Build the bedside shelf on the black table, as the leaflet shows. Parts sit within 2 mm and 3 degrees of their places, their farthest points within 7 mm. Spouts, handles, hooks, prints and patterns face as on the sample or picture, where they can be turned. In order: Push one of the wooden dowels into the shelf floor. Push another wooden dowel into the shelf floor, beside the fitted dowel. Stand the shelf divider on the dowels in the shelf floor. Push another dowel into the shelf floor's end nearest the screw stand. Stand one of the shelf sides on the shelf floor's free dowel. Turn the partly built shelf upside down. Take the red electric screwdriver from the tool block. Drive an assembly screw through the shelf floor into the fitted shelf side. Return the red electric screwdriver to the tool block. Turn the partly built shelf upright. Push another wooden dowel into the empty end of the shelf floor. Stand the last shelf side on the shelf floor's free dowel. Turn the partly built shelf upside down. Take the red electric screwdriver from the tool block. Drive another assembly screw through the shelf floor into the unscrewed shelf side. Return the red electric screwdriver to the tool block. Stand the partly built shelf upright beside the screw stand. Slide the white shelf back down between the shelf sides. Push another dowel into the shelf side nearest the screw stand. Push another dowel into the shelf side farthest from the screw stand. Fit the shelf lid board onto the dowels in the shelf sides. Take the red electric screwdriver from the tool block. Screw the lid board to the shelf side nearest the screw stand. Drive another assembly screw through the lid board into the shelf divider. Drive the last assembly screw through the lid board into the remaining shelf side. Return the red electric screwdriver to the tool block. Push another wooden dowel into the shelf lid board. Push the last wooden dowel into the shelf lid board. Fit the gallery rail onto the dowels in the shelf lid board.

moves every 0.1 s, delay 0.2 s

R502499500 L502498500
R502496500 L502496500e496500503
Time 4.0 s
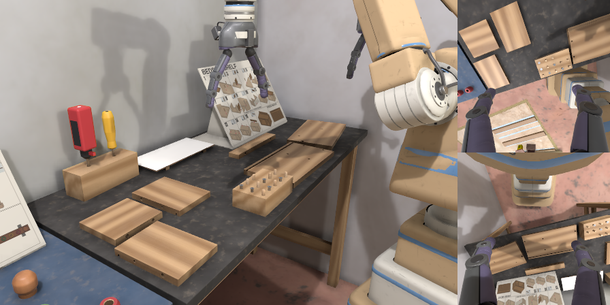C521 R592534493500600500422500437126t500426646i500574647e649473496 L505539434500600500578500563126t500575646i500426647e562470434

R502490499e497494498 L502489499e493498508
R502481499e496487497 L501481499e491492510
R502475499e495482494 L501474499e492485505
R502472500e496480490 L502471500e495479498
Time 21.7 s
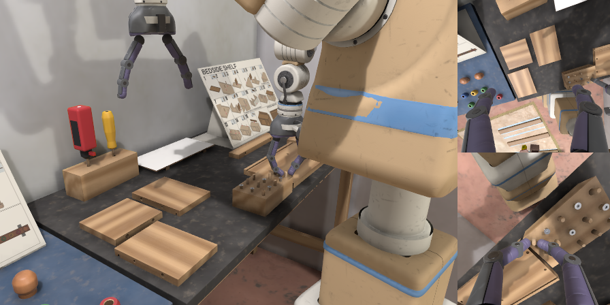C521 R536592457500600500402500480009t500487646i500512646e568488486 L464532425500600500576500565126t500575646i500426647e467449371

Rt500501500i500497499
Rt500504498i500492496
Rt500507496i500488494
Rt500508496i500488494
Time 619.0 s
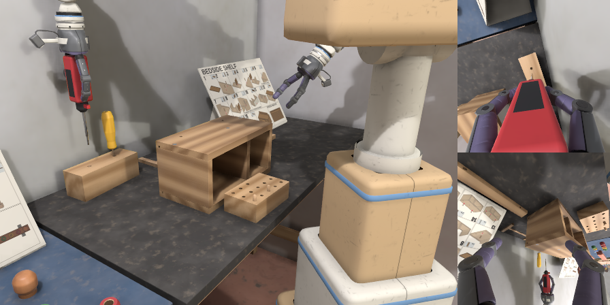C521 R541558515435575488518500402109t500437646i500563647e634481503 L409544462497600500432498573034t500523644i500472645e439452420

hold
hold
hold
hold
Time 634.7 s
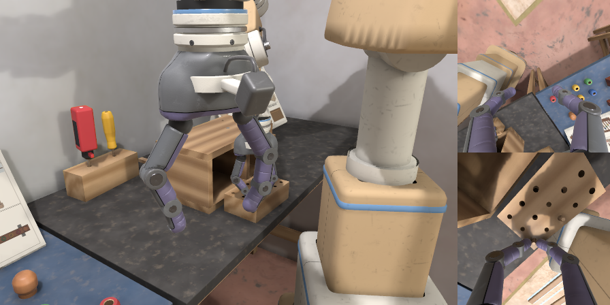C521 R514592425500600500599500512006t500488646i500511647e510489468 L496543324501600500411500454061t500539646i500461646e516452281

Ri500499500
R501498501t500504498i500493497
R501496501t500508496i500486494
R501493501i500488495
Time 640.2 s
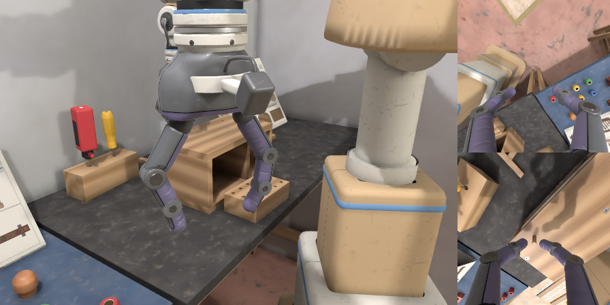C521 R469560461499600498599501513020t500481646i500518646e503462495 L496543324501600500411500454061t500539646i500461646e516452281

R494495500501500499500
R494497500
R496498500
R499499501
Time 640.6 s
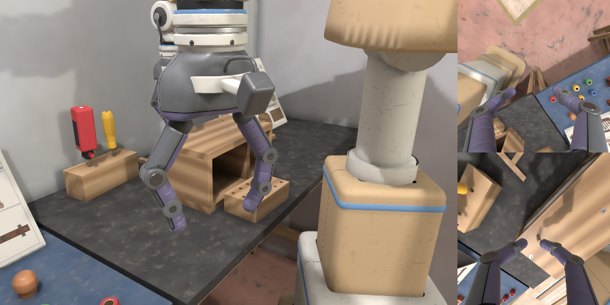C521 R466559461500600500599500513020t500481646i500518646e502461491 L496543324501600499411500454061t500539646i500461646e516452281

hold
hold
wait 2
R502501501
R502503501
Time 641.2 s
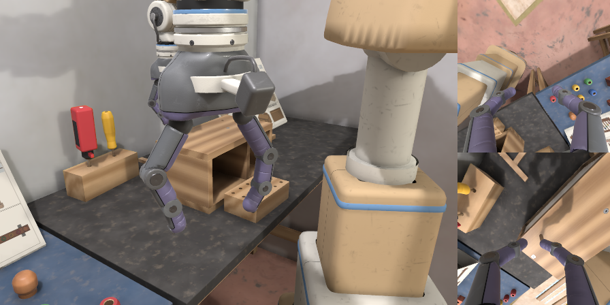C521 R465559461500600500599500513020t500481646i500518646e502461490 L496543324501600500411500454061t500539646i500461646e516452281

R502505500
R501507500
R501509500
R501511500i500500501
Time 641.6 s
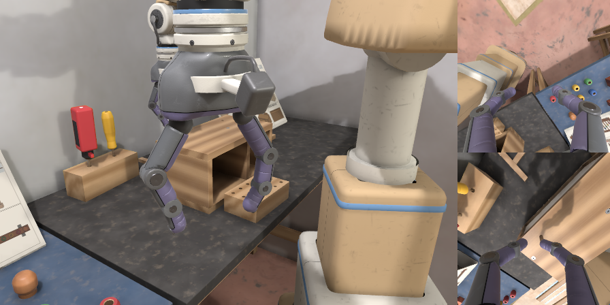C521 R465561461500600500599500513020t500481646i500518645e502463489 L496543324501600500411500454061t500539646i500461646e516452281

R501512500i500500502
R501512500
R501513500
Ri500501504
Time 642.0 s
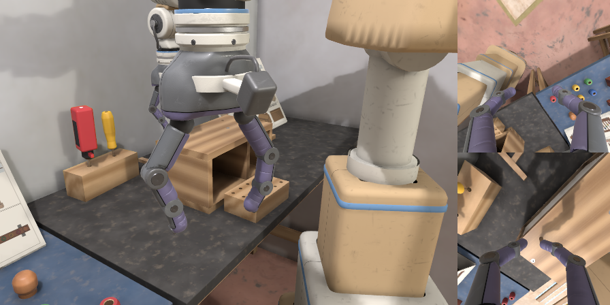C521 R466563461501600500599499513020t500481646i500517644e502464488 L497543324501600500411500454061t500539646i500461646e516452281

Ri500502506
hold
Ri500503507
Ri500504507
Ri500504507
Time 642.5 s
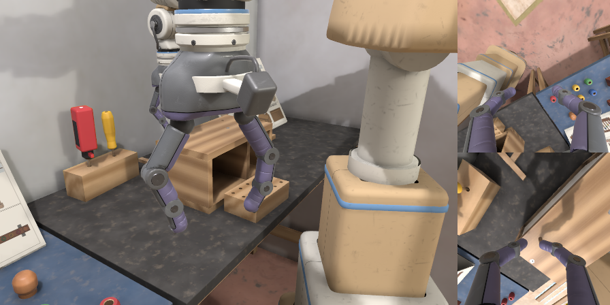C521 R466563461502600500599498513019t500481646i500517644e502464488 L497543324501600500411500454061t500539646i500461646e516452282

R500509499i500505507
R500505500i500505507
R501500500i500506507
R504496499
R512491496
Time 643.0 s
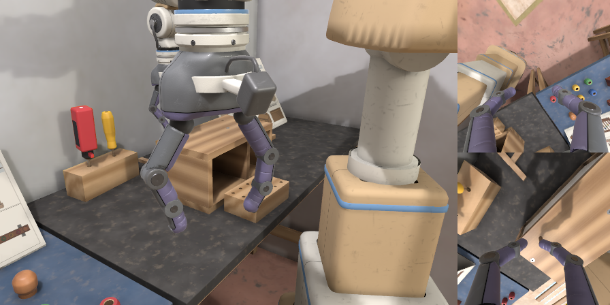C521 R465562461502600500599498513019t500481646i500517647e502463488 L496543324501600500411500454061t500539646i500461646e516452282

R521486493t500502501i500504502
R533484489i500497497
R544487484i500495495e502490511
R552493481e501497506
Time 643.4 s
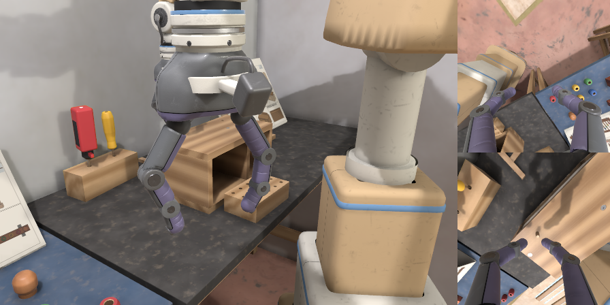C521 R470558459500600500599500513023t500482646i500521652e503460494 L496543324501600500411501454061t500539646i500461646e516452281

R555499479e500504499
R557505478
R555511479
R552521480
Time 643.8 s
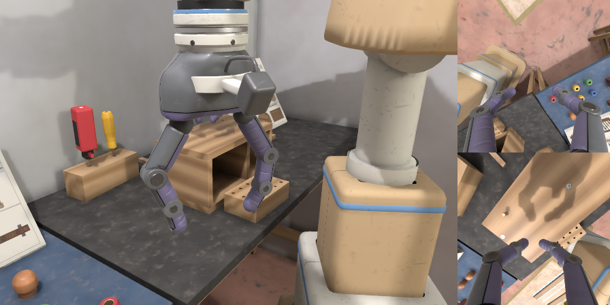C521 R492556450499600500599501513017t500483647i500516647e503461495 L496543324501600500411500454061t500539646i500461646e516452281

R546528482
R540536485
R534540487
R527535490
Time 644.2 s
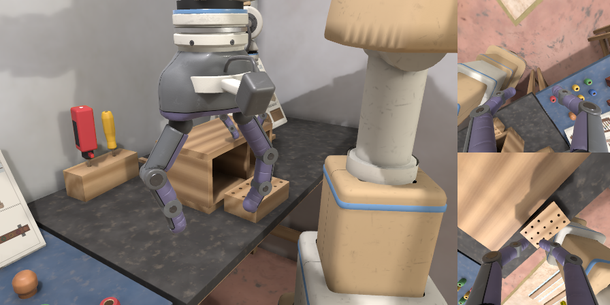C521 R514568441500600500599500513017t500483647i500516647e504473486 L496543324501600500411500454061t500539646i500461646e516452281

R521528493
R513517496
R507508499
hold
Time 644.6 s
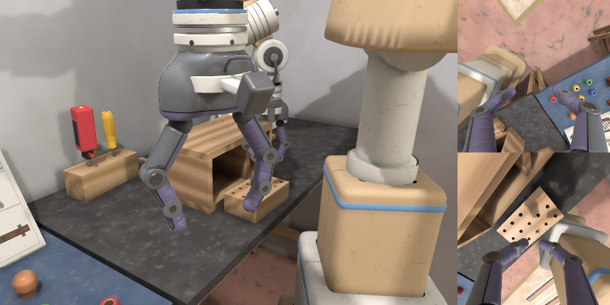C521 R522580437500600500599500513017t500483647i500516647e507484481 L496543324501600500411500454061t500539646i500461646e516452281

R501500501
hold
hold
R502503501
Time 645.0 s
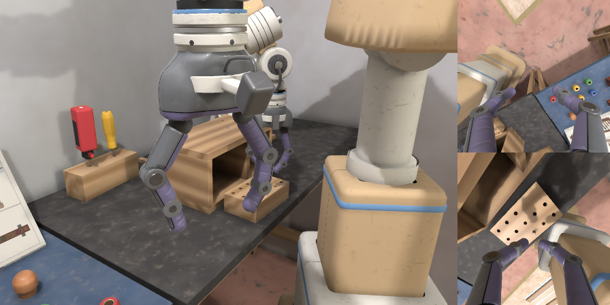C521 R523581437500600500599500513017t500483647i500516647e507485481 L496543324501600500411500454061t500539646i500461646e516452281

R502508501
R502513501
R501516502e503507497
R501517502
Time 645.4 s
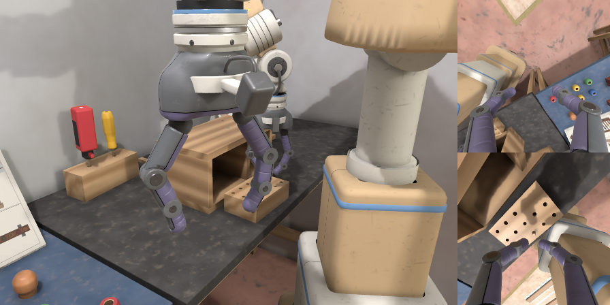C521 R523584437500600500599500513017t500483647i500516647e508487481 L496543324501600500411500454061t500539646i500461646e516452281

R501515501
R502511501
R502506501t500506500i500494500
R501502501
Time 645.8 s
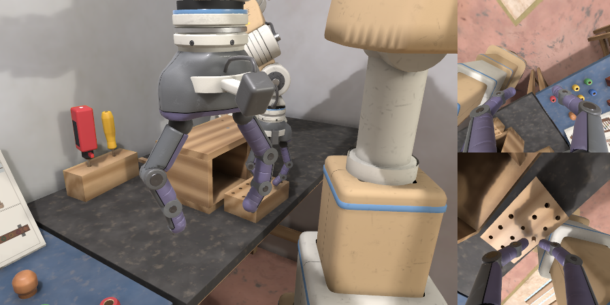C521 R523592438500600500599500513017t500483647i500516647e510490480 L496543324501600500411500454061t500539646i500461646e516452281

hold
Rt500504498i500494498
R501499501t500501499i500498499
hold
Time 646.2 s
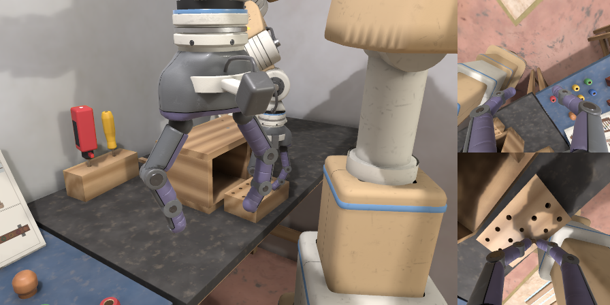C521 R523592438500600500599500513007t500489647i500512647e510491480 L496543324501600500411500454061t500539646i500461646e516452281

hold
Rt500501500i500498500
Rt500503499i500495498
Rt500507497i500489495
R500500500t500511495i500484492
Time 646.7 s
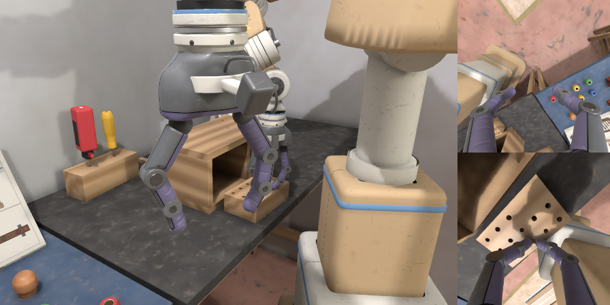C521 R523592438500600500599500513006t500489646i500511647e510491480 L496543324501600500411500454061t500539646i500461646e516452281

Rt500510496i500486494
R501499501t500510496i500486494
hold
hold
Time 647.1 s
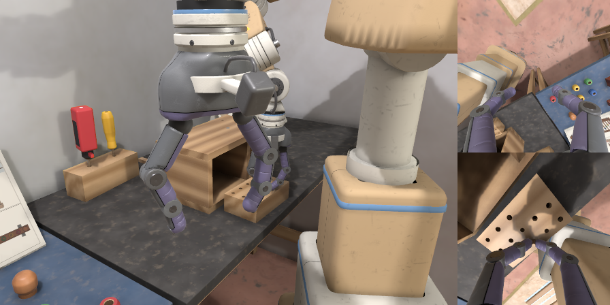C521 R523593438500600500599500513003t500490645i500509646e510491480 L496543324501600500411500454061t500539646i500461646e516452281

R501496501
R501493501
R500487502
R499481503
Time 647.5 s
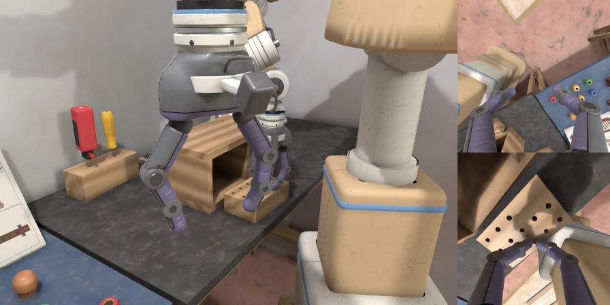C521 R523592438500600500599500513003t500490645i500509646e510490480 L496543324501600500411500454061t500539646i500461646e516452281

R498473508
R495466515
R491459523
R488455529
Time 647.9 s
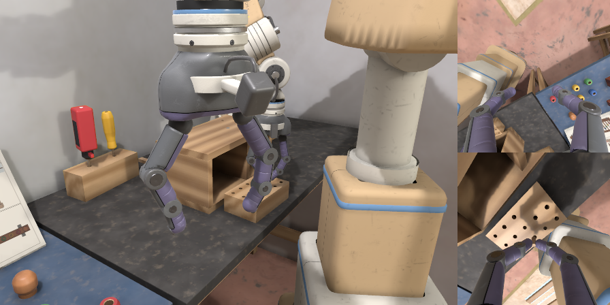C521 R522581441500600499599500513003t500490645i500510646e507483485 L496543324501600500411500454061t500539646i500461646e516452281

R486452533
R485454536
R484460540501499500500e508461542
R482467543e514464543
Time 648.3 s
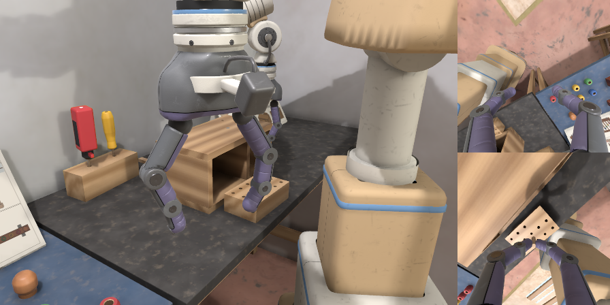C521 R516564452500600499599501513003t500490645i500510646e505467500 L496543324501600500411501454061t500539646i500461646e516452281

R479477549
R477487553
R476497555
R477504553
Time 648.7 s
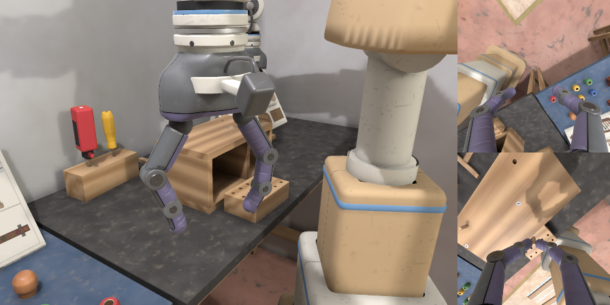C521 R508552471500600500599500514003t500490645i500510646e514456519 L496543324501600500411501454061t500539646i500461646e516452281

R480508546
R484511537
R489512526
R495511514
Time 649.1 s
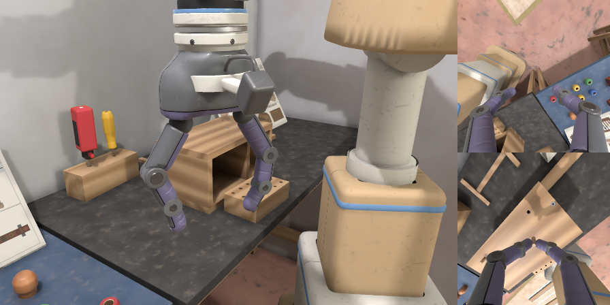C521 R497555493500600500599500513003t500490645i500509646e523457530 L496543325501600499411500454061t500539646i500461646e516452281

R499507507
R500503502
hold
hold
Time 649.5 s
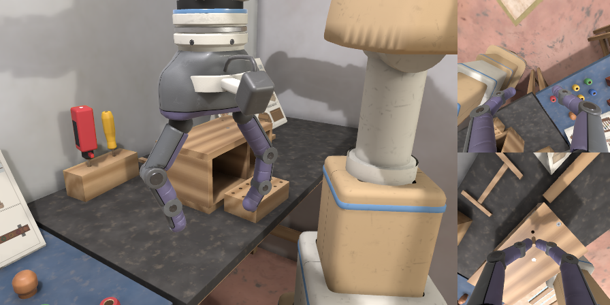C521 R495559497500600500599500514003t500490645i500509646e524459531 L496543324501600499411500454061t500539646i500461646e516452281

hold
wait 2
R501498499
hold
hold
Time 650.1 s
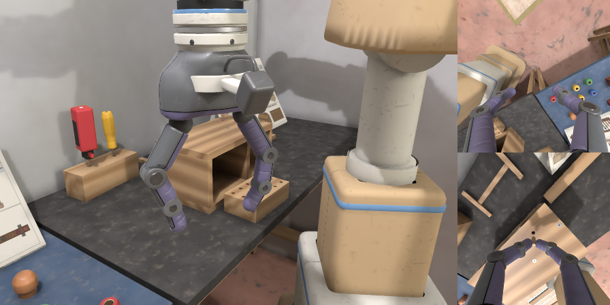C521 R495559497500600500599500514003t500490645i500509646e524459531 L496543324501600499411500454061t500539646i500461646e516452281

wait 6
R501500500
R501501501
R501503502
R501504503
R501504503
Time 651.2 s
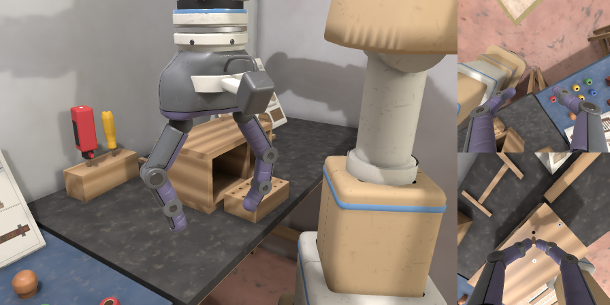C521 R495560497500600500599500514003t500490645i500509646e524459531 L496543324501600499411500454061t500539646i500461646e516452281

R501504503e497501497
R501504501
R500504500
R501504500
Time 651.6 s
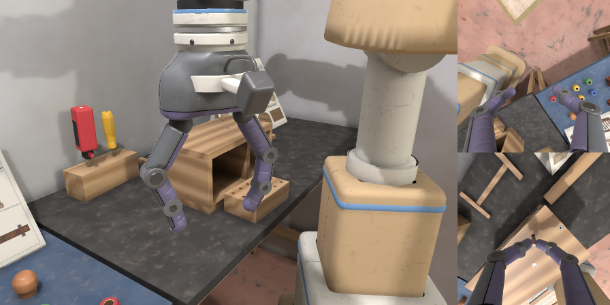C521 R495562498500600500599500514003t500490645i500509646e524460530 L496543324501600499411500454061t500539646i500461646e516452281

R501503500
hold
R502500500
hold
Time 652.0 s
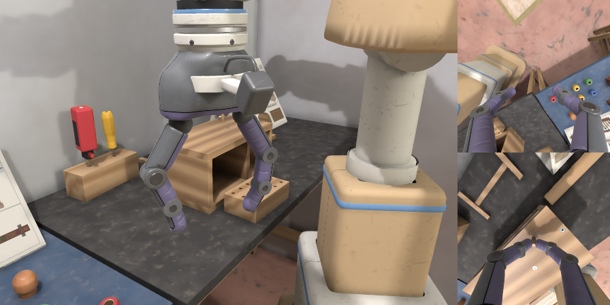C521 R495564498500600500599500514003t500490646i500509646e524461530 L496543324501600499411500454061t500539646i500461646e516452281

hold
Rt500505498i500493498
R501499500t500501500i500499500
R501498500t500498500i500502500
Rt500496500i500504500
R501498500t500493500i500507500
R501497500t500493500i500507500
R501495500i500505500
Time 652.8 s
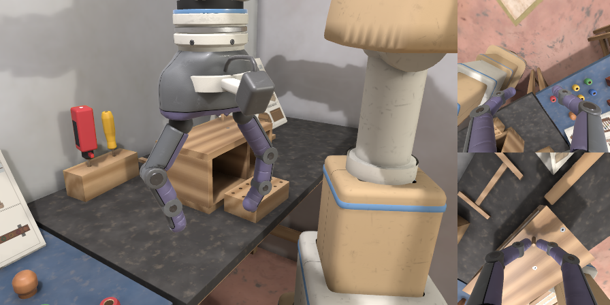C521 R495564498500600500599500514011t500486646i500513646e524460530 L496543324501600499411500454061t500539646i500461646e516452281

R501493500t500498500i500502500
R500491500
R497490500
R495492500
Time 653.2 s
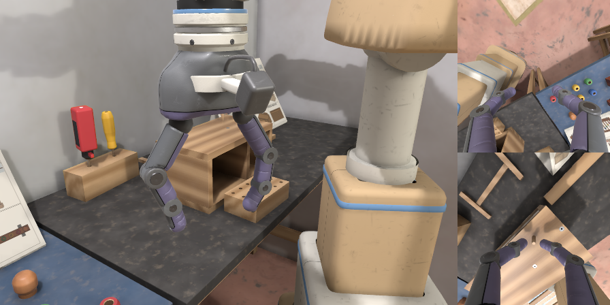C521 R495561498500600500599500514020t500481646i500518646e524459531 L496543324501600499411500454061t500539646i500461646e516452281

R493494499
R494497499
R495498499
hold
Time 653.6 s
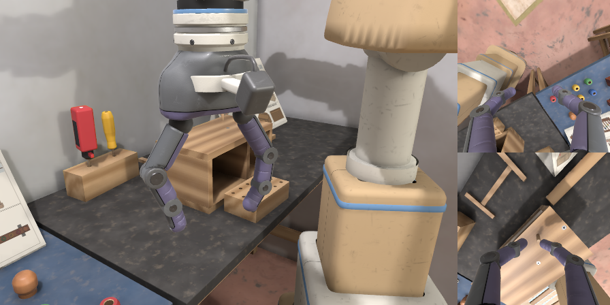C521 R492559498500600500599500514020t500481646i500518646e523458529 L496543324501600499411500454061t500539646i500461646e516452281

hold
hold
R501500500
R501501500
R501503500
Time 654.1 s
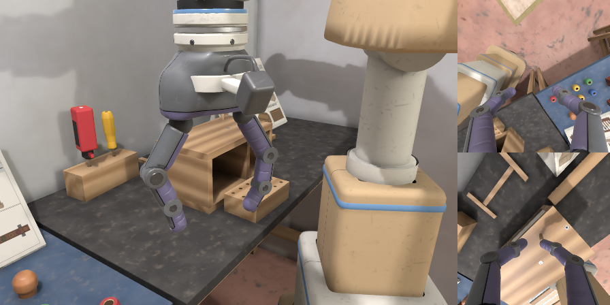C521 R491559498500600500599500514020t500481646i500518646e522458529 L496543324501600499411500454061t500539646i500461646e516452281

R501505500
R501507500
R501509500
R501510500i500501501
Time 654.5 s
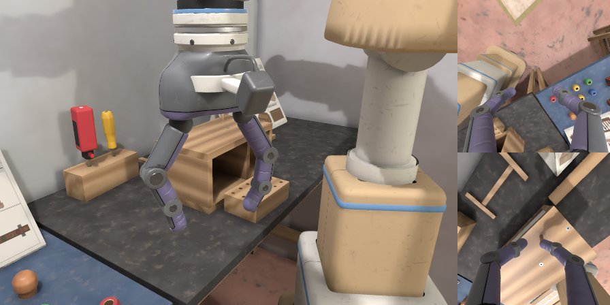C521 R491561498500600500599500513020t500481646i500518646e522459528 L496543324501600499411500454061t500539646i500461646e516452281

R500511500i500501502
R500512500
R499513500i500502504
Ri500503506
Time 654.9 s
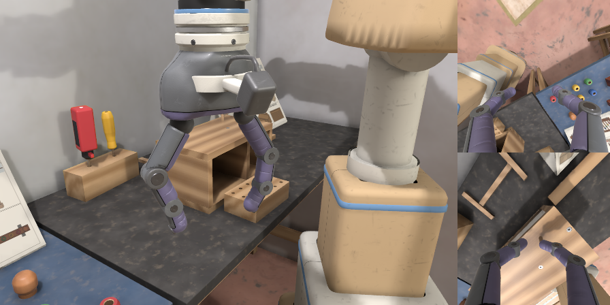C521 R492563498501600501599499514019t500481646i500516643e521461528 L497543324501600500411500454061t500539646i500461646e516452281

Ri500504507
Ri500504508
R499512500i500505508
R499512500i500505509
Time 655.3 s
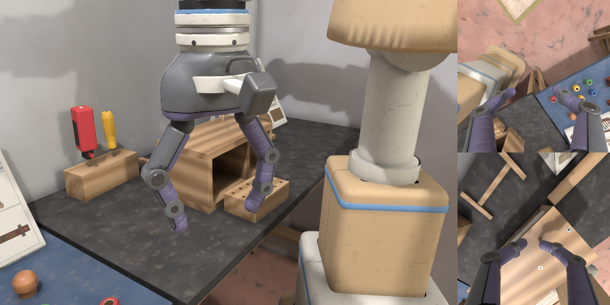C521 R492563498501600501599498514019t500481646i500516643e521461527 L497543324501600500411500454061t500539646i500461646e516452282

R499512500i500506509
R499509500i500507509
R499506500i500508508
R500501501
R502497503499501502500i500508505
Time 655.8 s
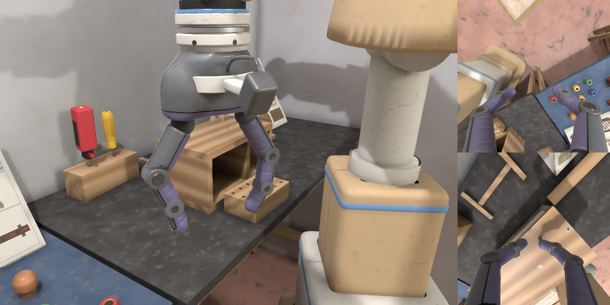C521 R491562498501600501599499514019t500481646i500516646e521460528 L497543324501600500411500454061t500539646i500461646e516452282

R508494510500504502500
R516492518500508501500t500498500i500509502
R522492528500513501500t500486500i500513497
R527496537500517501500t500486500i500510495e533496525
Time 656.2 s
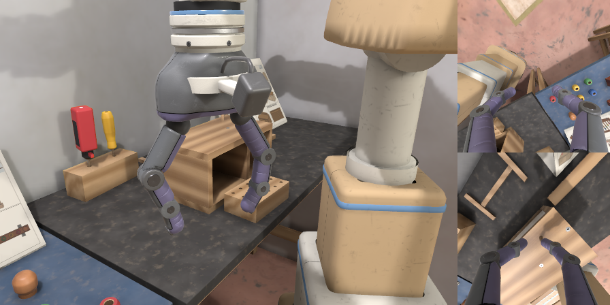C521 R492560500500600500600500510026t500481646i500523652e526459532 L496543324501600500411501454061t500539646i500461646e516452281

R530506543500519500500i500507495e536499524
R530516544500519500500i500503497
R529527542500519500500i500501499
R527535539500518500500
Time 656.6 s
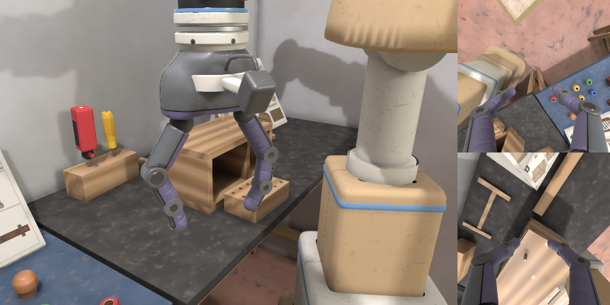C521 R503561516500600500599500485049t500467646i500532647e541459542 L496543324501600499411500454061t500539646i500461646e516452281

R526540537500516500500
R525542535500515500500
R524541533500515500500
R520535528501513501500
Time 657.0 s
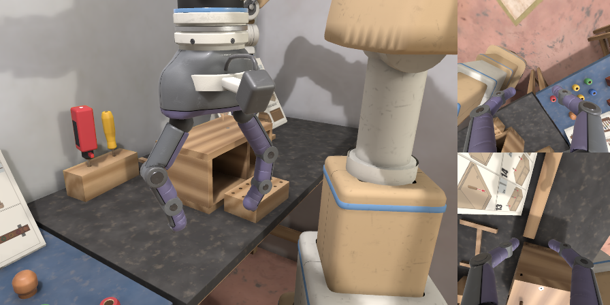C521 R514577532500600500592500461050t500467646i500533647e549466545 L496543325501600499411500454061t500539646i500461646e516452281

R516528522501510501500
R512520516500507501500
R507510509500504501500
hold
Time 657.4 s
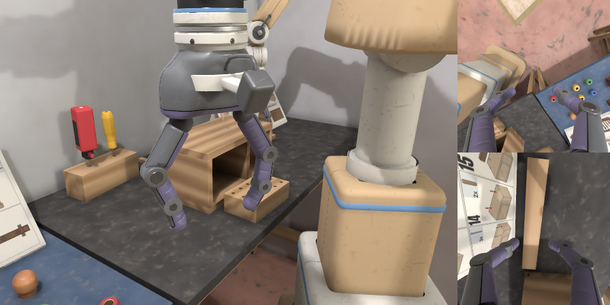C521 R522592544500600500584500445050t500467646i500533647e550473544 L496543325501600499411500454061t500539646i500461646e516452281

hold
hold
hold
hold
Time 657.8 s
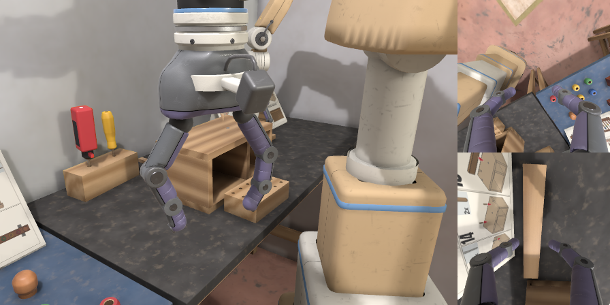C521 R523593545500600500583500444050t500467646i500533647e550473544 L496543325501600499411500454061t500539646i500461646e516452281

R500499498
hold
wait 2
R501502500
R501507500
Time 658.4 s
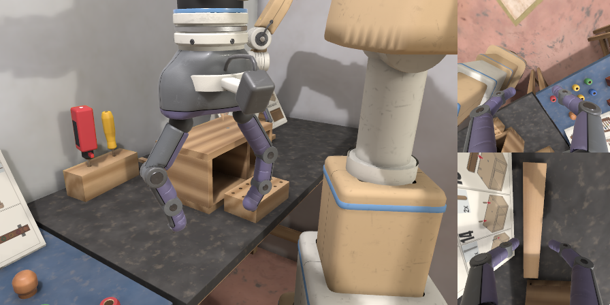C521 R522593545500600500583500444050t500467646i500533647e550473544 L496543325501600499411500454061t500539646i500461646e516452281

R501512499
R501515499
R501516500
R501515500t500505500i500495500
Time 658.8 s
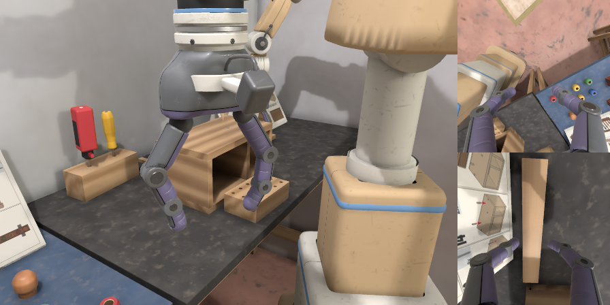C521 R522598545500600500583500444050t500467646i500533647e548477542 L496543325501600499411500454061t500539646i500461646e516452281

R501511499
R501507499t500505500i500495500
Rt500499500i500495500
Rt500498500i500495500
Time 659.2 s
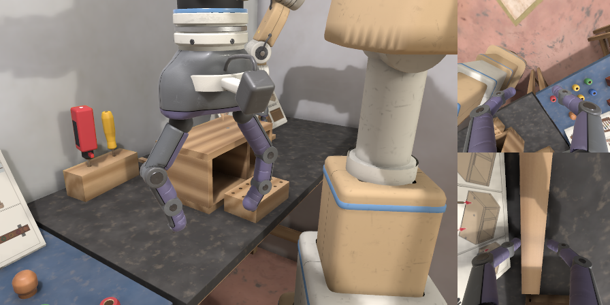C521 R522603545500600500583500444041t500471646i500529647e546482539 L496543325501600499411500454061t500539646i500461646e516452281

Rt500498500i500495500
Ri500495500
Ri500495500
Rt500505499i500493498
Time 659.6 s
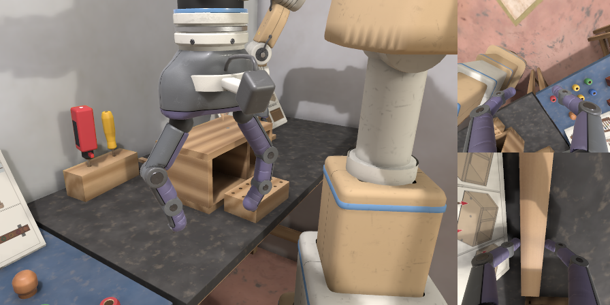C521 R523604545500600500583500444038t500469646i500524647e546482539 L496543325501600499411500454061t500539646i500461646e516452281

Rt500512497i500486495
Rt500518495i500479491
hold
Ri500478492 L501499500t500495500i500505500
R501496500t500517495 L499498505501499499500
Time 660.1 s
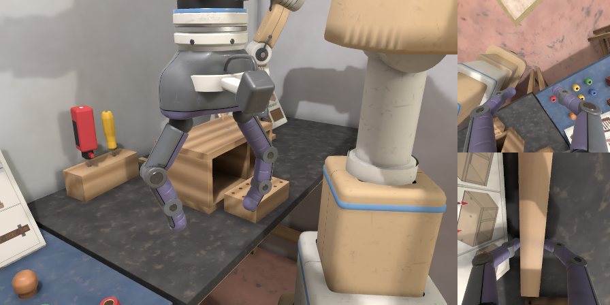C521 R523604545500600500583500444034t500471646i500522646e546482539 L496543325501600499411500454061t500539646i500461646e516452281

R501492500 L495497512502499498500t500495500i500505500
R500486500 L489496523503498496500t500495500i500505500
R500480500 L484495534504496495500t500495500i500505500e474493527
R500472499 L479493544505495494500i500505500e470490535
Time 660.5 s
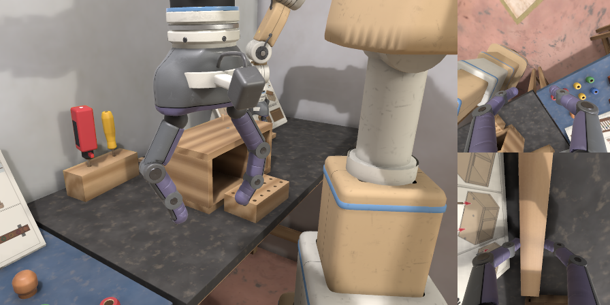C521 R523601545500600500583500444034t500471646i500522646e547480540 L494542330504600502412504453051t500534646i500466646e512452285

R501465500 L476492550506494493500t500489497i500515496e470492541
R502457500 L474492553507494492500t500499500i500502500
R501451499 L474492553507494491500
R500444496 L474492554507494491500
